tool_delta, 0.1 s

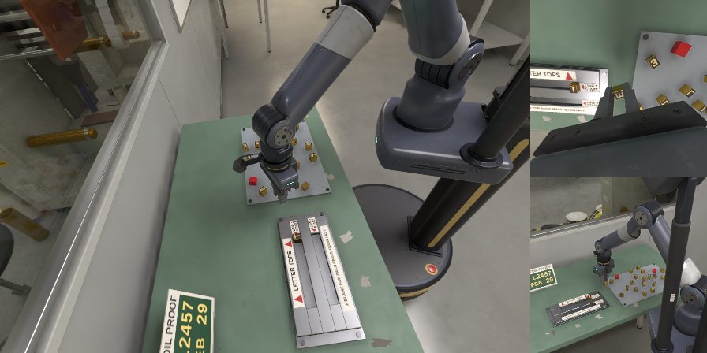R -12 524 390, 0 100 0, -46 0 89, 20. Base. Camera 594, -7 75 66, 100 10 0

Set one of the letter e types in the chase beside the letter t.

R506463500501500458480 B500500500
